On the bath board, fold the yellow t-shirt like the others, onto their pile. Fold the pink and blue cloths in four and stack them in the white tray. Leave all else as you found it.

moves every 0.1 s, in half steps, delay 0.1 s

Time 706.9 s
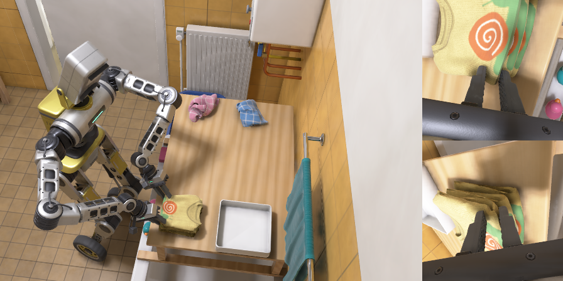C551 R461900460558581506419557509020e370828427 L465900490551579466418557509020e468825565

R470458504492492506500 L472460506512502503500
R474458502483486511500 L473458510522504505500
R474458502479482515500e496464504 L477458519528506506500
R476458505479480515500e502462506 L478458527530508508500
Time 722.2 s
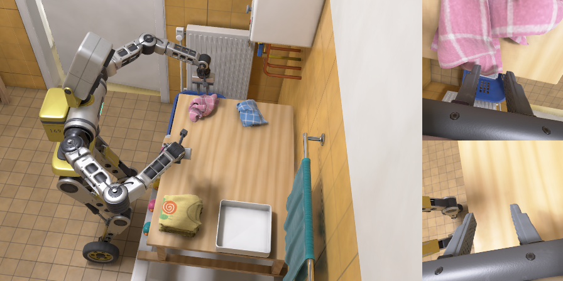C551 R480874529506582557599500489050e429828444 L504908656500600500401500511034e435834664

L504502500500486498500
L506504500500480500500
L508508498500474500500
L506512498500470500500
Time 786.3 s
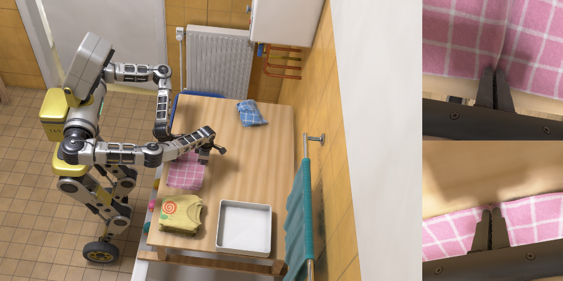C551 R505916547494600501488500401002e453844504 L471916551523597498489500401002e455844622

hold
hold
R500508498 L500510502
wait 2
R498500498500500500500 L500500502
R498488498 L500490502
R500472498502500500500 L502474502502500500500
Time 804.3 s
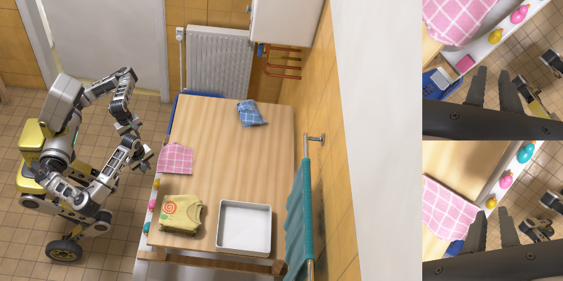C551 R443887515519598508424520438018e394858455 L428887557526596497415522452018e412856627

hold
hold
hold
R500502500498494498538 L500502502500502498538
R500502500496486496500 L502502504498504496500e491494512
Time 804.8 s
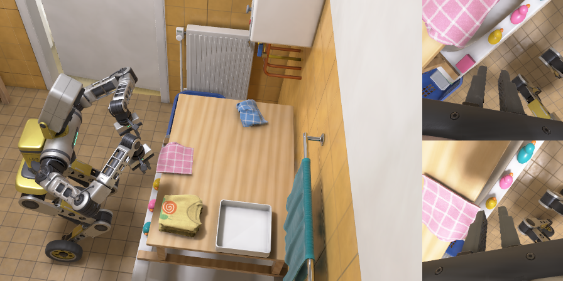C551 R443887515519598508424520438018e394858455 L428887557526596497415522452019e412856627

R498500500494478492500 L504502506496506494500e489492519
R498500500493472490500 L504500508496508494500
R498500502493470488500 L504500508496510494500
R498504502493470488500 L506502508496510492500e493502524
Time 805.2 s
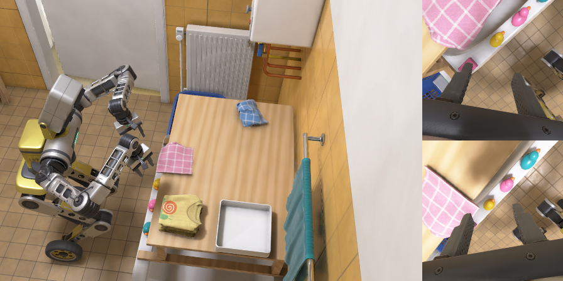C551 R443887515525597507440521423056e394859454 L429887559531595493413525457056e410855632

R498502504493470488500 L506502508494508492500
R498502504493470490500 L506502508494508492500
R498502502493470490500 L506502506496510492500
R498502502493470490500 L506502506496510492500
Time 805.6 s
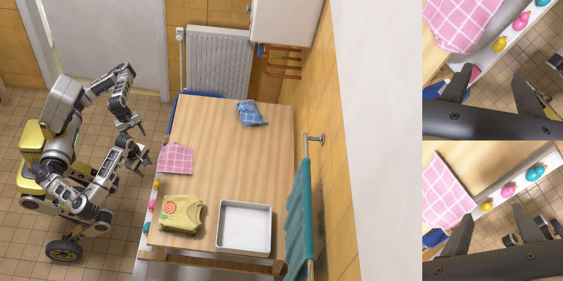C551 R443887516531595508458521412056e392860452 L430887560535593488412528461056e409857637

R498502504493470488500 L506502508496510492500
R500504506493470488500 L506504508496508494500
R500504504493470490500 L506504506496508492500
R498504504493470490500 L506504506496510492500
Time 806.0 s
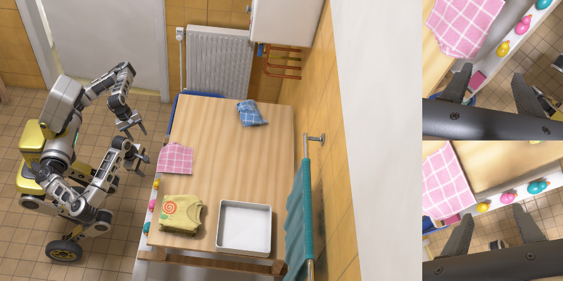C551 R442888516537592510480519404056e391862450 L431888562539590483412532466056e408859641

R498504506493470488500 L506502508494510492500
R498504506493470488500 L506502508494508492500
R498504506493470490500 L506504506496508492500
R500504504493470490500 L506504506496510494500
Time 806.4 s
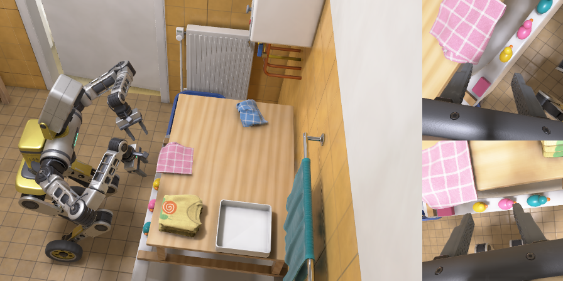C551 R442889518543589514507513401056e390864448 L432889563544586476412538472056e407862646

R500504506493470490500 L508504506496510494500
R498504506493470490500 L508506508496510492500e497524518
R498504506493470488500 L508504506496508492500e499526518
R500504506493470488500 L506504506496508492500e495520520
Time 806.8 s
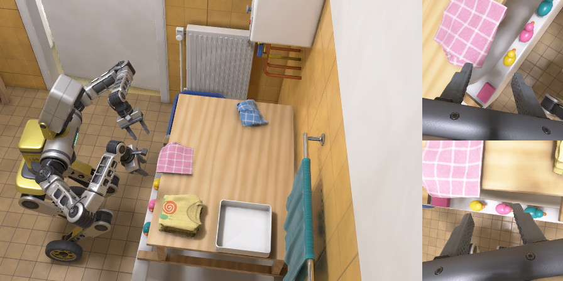C551 R441889519546587519530506405056e389866446 L434889565547583471412541477056e406866650

R500504506493470488500 L506504506496510492500
R498504506493470490500e491506489 L508506506494510492500
R498506508493470490500 L508506506494508492500
R498506508493470490500 L508504506496508492500
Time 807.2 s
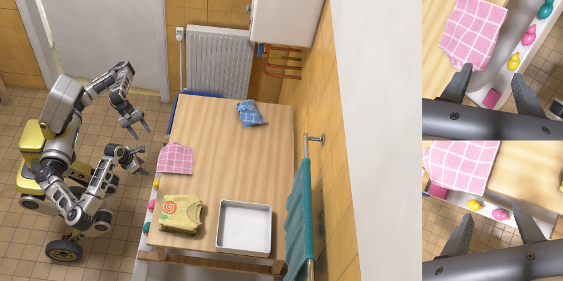C551 R441890520548584525551497414056e387868444 L435890566550579465413546481056e404870654

R500506508491472485500 L508504506498510492500
R500504508489474483500 L508506508500510492500
R497506510489474481500 L508506508500508492500
R499506512489476481500 L508506506500508492500
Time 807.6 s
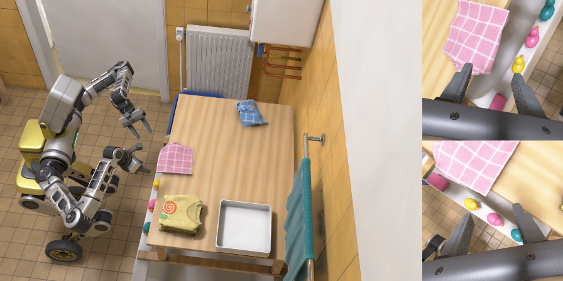C551 R441891522552581528564486425056e386870443 L437891568552576461415551486056e402872658

R499508512487476481500 L508508506501508490500
R499508516487476479500 L510510509503508490500
R497510516487476479500 L510510509503510490500
R497510516489476481500 L510508507501510490500
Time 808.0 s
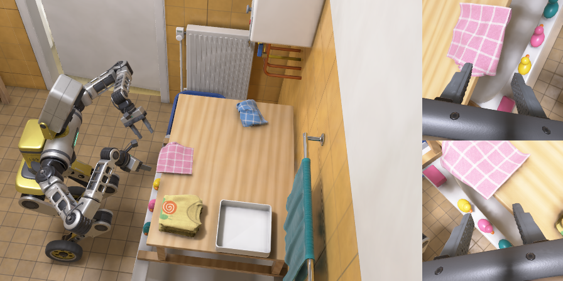C551 R441893525558575531573469439056e386871442 L439893569554573458418557492056e400875661

R499510516489476481500 L510510509500508492500
R499512518487476481500 L510512507500508492500
R499512518487476479500 L510512507501508490500
R499514518489476479500e496504498 L510514507503508490500
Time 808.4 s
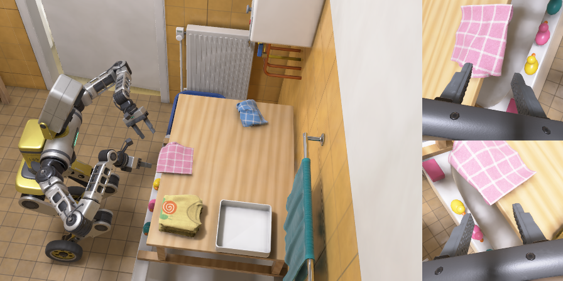C551 R440895529562570535577453457056e386873442 L441895571556569455422562497056e398878664

R499514516489476481500 L510514505503510490500
R499514514487478481500 L510516505501510490500
R501518514487478481500 L510518505500508492500
R501518514489476479500 L510518505503508490500
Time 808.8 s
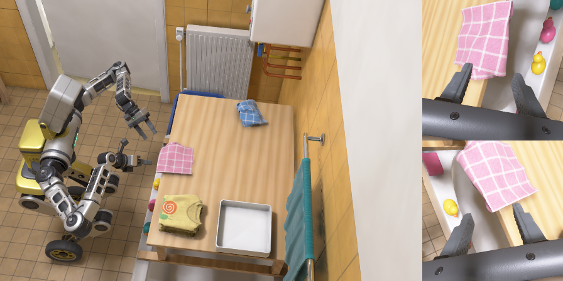C551 R440899532565564540575439475056e386875441 L443899572558565452427568503056e395882667

R499520510489476479500 L510518501501508488500
R502522508489480477500 L510522499501506486500
R506528508494488474500 L510530499499504480500
R508536506498494470500 L510536497498502472500
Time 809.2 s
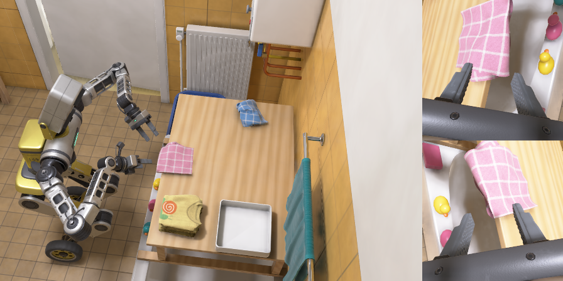C551 R441904534570555546565424493056e385880440 L445904572563559449435576507056e393886668

R510544507498496468500 L510542495496500468500
R512546505500498468500 L508546492496500468500
R510538505500498474500 L506540492498500474500
R506528502499498480500e492560500 L504528494499500480500
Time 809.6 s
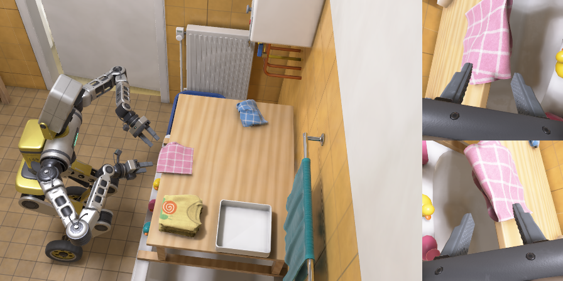C551 R443912536578541547549413494056e384890439 L447912571573544447452587505056e391896670

R506516500e492552502 L502514496499500488500
R504506498500500496500 L502506498
hold
hold
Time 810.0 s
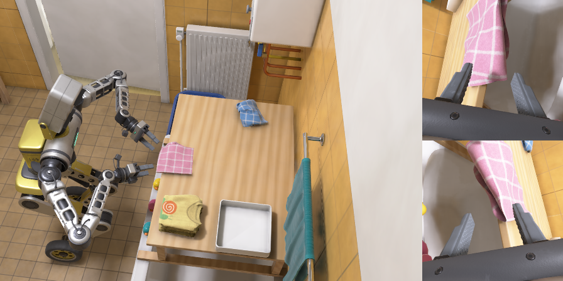C551 R444915536581535547542409495056e383897439 L448915570576538447458591505056e390899669

L500500500
hold
L500498500
R500492500e500492500 L500490500e500484500
R500480500e500480500 L500478500e500472500
R500466500e500466500 L500468500e500464500
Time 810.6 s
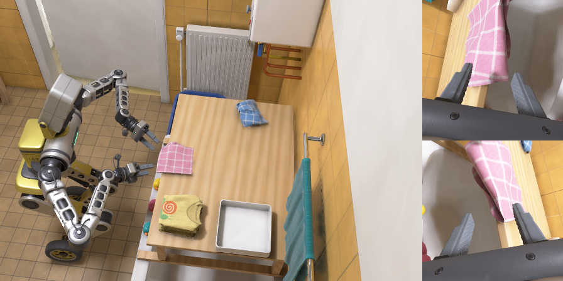C551 R444912536581535547542409495056e383895439 L447912570576538447458591505056e391896669

R500458500e500458500 L500458500e500458500
R500448500e502450500 L500446500e500450500
R500442500e502448500 L500442500e502448500
R500448500e502454500 L500450500e500454500
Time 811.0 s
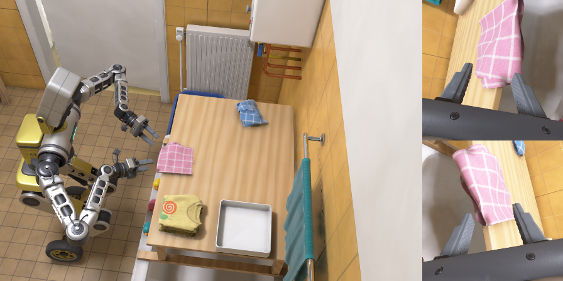C551 R444902536581535547542409495056e383885439 L448902570576538447458591505056e391886669

R500456500e500458500 L500458500e500458500
R500460500e500458500 L500460500e500458500
R500460500e500458500 L500458500e500458500
R500462500e500460500 L500460500e500460500
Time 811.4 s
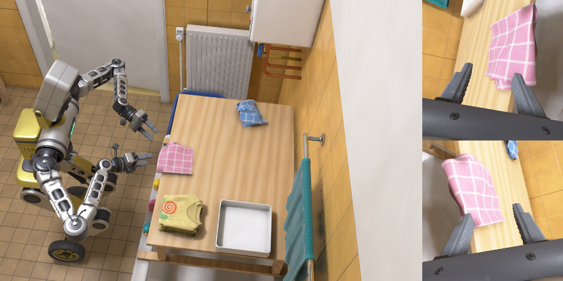C551 R444892536581535547542409495056e383876439 L448891570576538447458591505056e391877669

R500462500e500460500 L500460500e500460500
R500460500e500460500 L500460500e500460500
R500460500e500460500 L500460500e500460500
R500462500e500462500 L500464500e500462500
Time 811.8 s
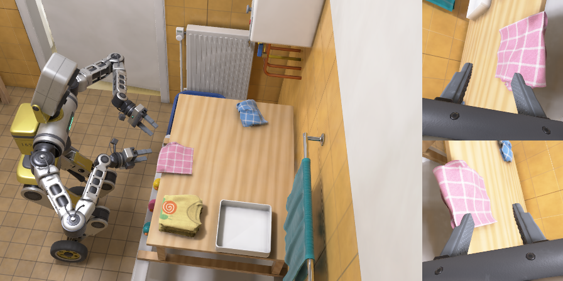C551 R444884536581535547542409495056e383867439 L448884570576538447458591505056e391868669

R500462500e500462500 L500464500e500462500
R500460500e500462500 L500462500e500462500
R500462500e500462500 L500462500e500462500
R500468500e500466500 L500466500e498464500
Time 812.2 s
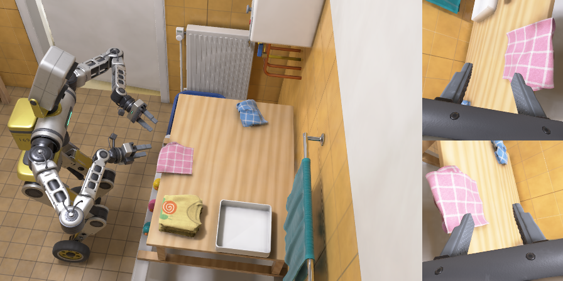C551 R444875536581535547542409495056e383859439 L448875570576538447458591505056e391860669

R500476500e498470500 L500474500e498468500
R500488500e498482500
L500498500
R500500500
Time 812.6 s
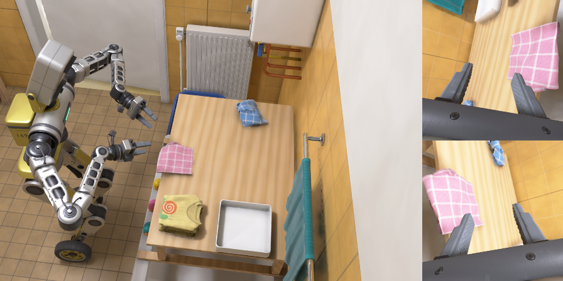C551 R444873536581535547542410495056e383855439 L448873570576538447458591505056e390856669

hold
hold
hold
B501500497
B501500490
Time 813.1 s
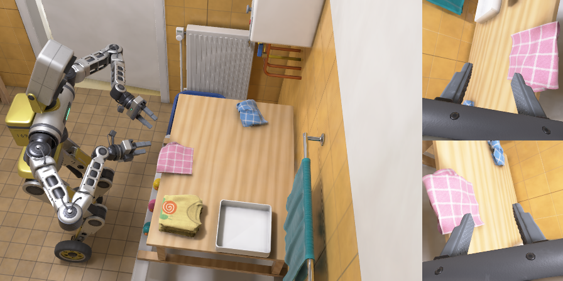C551 R444873535581535547542409495056e383855439 L448873570576538447458591505056e391856669

B500500480
B500500470
R498498498 B500500461
R500500498 L500500498 B500500452
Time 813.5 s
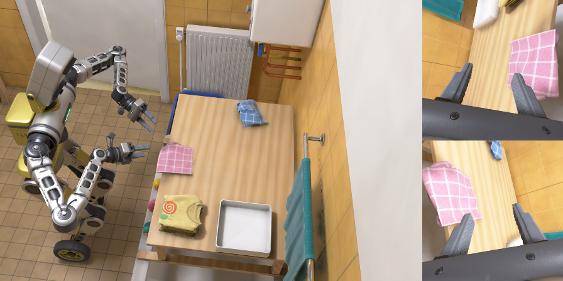C551 R442873528584535542542409492056e373855435 L448873562572538442459591508056e400856664

R500500498 B500500445
R500500498500502500500 B500500438
B500500432
B500500426
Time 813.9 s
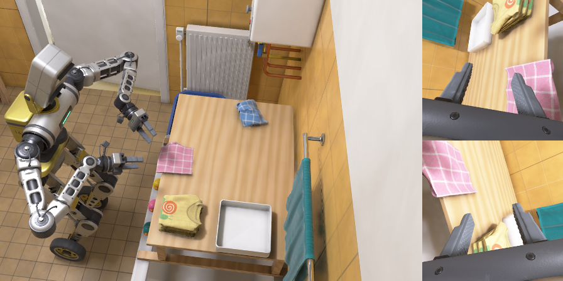C551 R436873509590535526540409485056e351855430 L448873542561538431460591515056e419856649

L500500498 B500500423
B500500420
B500500418
R498500500 B500500417
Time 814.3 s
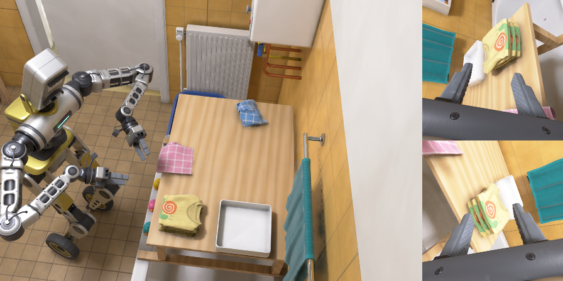C551 R422873486593535504535409476056e320855429 L441873515544538418465591523056e438856626

B500500418
B500500420
B500500424
B500500428
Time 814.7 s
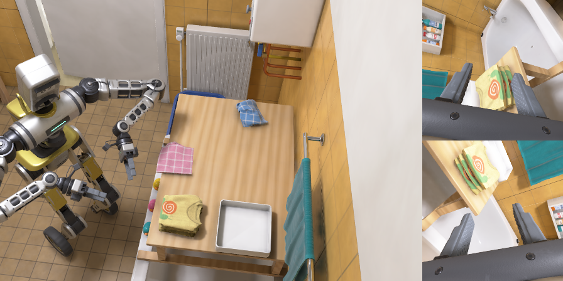C551 R402873466592535482528410468056e290855435 L428873490523538410472591531056e452856599

B500500432
B500500438
R502500500 B500500445
B500500453
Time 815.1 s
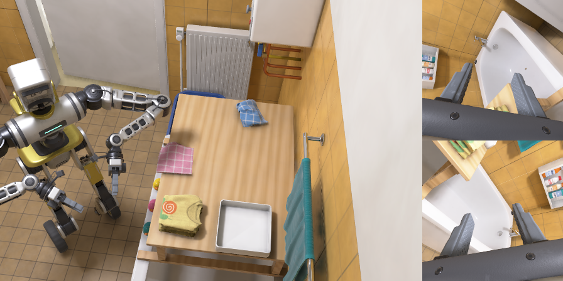C551 R381873453586535463521410463056e268855445 L411873470503538408479591537056e457856575

L502498502 B500500462
B500500471
B500500480
R502500500 B500500490
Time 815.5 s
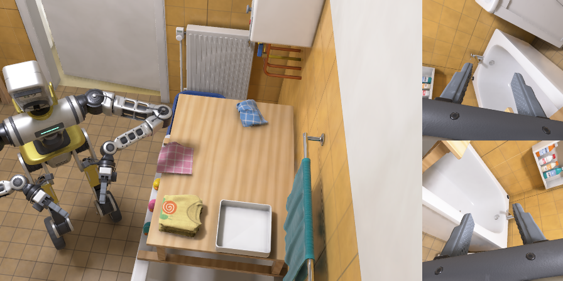C551 R371873449582535455517409461056e258855451 L403873464494538408482591538056e459856564

L502500502 B504500498
B513500501
R502500500500498500500 B526500500
B540500500
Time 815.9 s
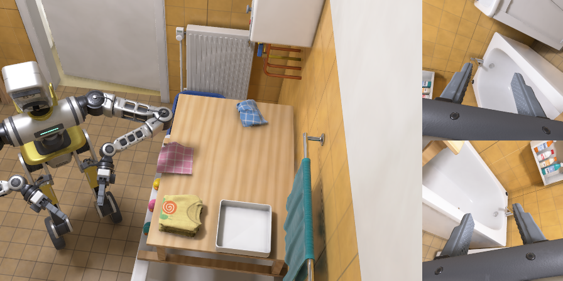C551 R373872446582535454517409461056e260855447 L404872461494538408483591538056e461856559

R502502496500500500500 L500502496 B551500500
B558500500
B562500500
B563500500
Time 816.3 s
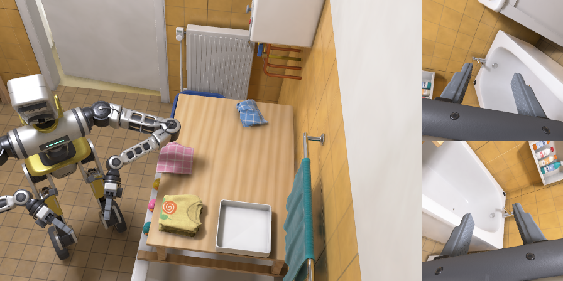C551 R384873427582535455517409462056e272855426 L415873441494538408483591538056e473856538

B562500500
B558500500
B550500500
B540500500
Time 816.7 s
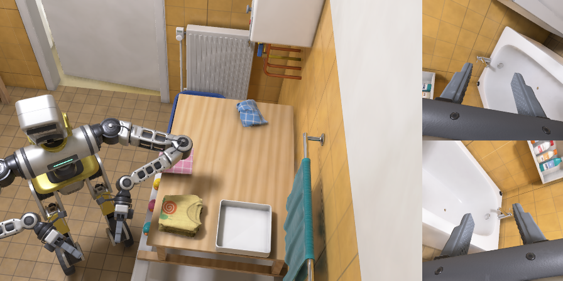C551 R397873404582535455517409461056e285855404 L428873418494538408482591538056e485856517

B528500500
B515500500
B504500501
B499500506
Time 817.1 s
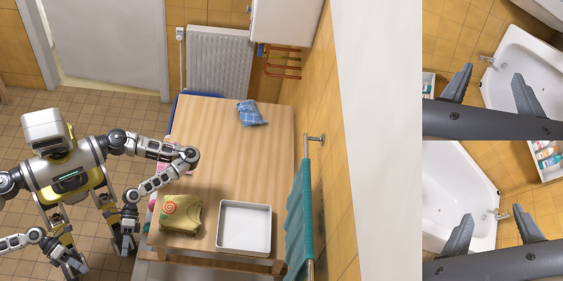C551 R402873395582535455518409461056e289855397 L434873409494538408482591539056e489856510

B499500514
R500500500 B500500523
L502502500 B501500530
R502500502 B501500537
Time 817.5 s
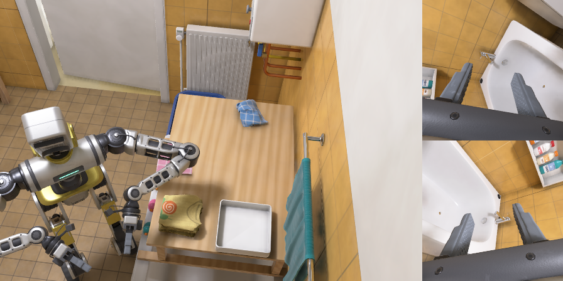C551 R407873397584535459519409462056e295855393 L438873413498538407481591537056e488856518

B501500544
B500500551
B500500557
L500500502 B500500562
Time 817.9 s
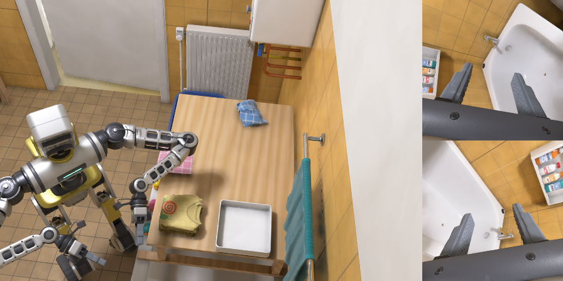C551 R421873405589535471524409465056e312855385 L449873425511538408476591534056e485856536

L502500502 B500500567
B500500571
B500500576
B500500579
